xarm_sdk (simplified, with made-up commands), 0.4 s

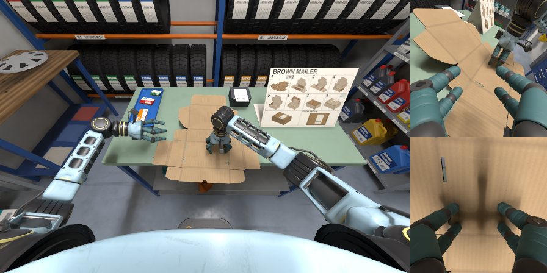R 466 -64 897, 0 0 -100, -1 100 0, 55, tips 19 -36 131, 19 35 131, -19 39 131, -19 -37 131. L 499 193 1001, 22 -91 -35, -88 -34 34, 51, tips 19 33 131, 19 -34 131, -19 -34 131, -19 34 131. Base. Head 0 55. Camera 121 1 1489, 58 0 -82, 0 -100 0
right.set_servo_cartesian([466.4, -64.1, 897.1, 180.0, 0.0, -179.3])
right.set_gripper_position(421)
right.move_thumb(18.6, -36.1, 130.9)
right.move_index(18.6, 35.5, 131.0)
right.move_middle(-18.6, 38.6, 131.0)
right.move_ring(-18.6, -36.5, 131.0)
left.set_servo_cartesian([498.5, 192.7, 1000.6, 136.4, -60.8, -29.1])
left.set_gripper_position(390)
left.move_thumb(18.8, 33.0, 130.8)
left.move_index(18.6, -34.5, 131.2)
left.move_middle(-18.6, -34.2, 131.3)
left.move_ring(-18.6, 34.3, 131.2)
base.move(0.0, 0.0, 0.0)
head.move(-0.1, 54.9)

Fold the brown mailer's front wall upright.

right.set_servo_cartesian([466.3, -64.3, 885.5, 180.0, 0.1, -179.4])
right.set_gripper_position(457)
right.move_thumb(18.5, -36.8, 131.1)
right.move_index(18.6, 39.2, 132.0)
right.move_middle(-18.6, 37.5, 131.2)
right.move_ring(-18.6, -34.5, 131.1)
left.set_servo_cartesian([467.3, 176.3, 973.0, 192.1, -55.7, -82.5])
left.set_gripper_position(228)
left.move_thumb(18.8, 22.2, 129.7)
left.move_index(18.6, -17.8, 128.9)
left.move_middle(-18.6, -17.6, 129.0)
left.move_ring(-18.6, 17.6, 128.9)
base.move(-0.2, -0.1, 0.0)
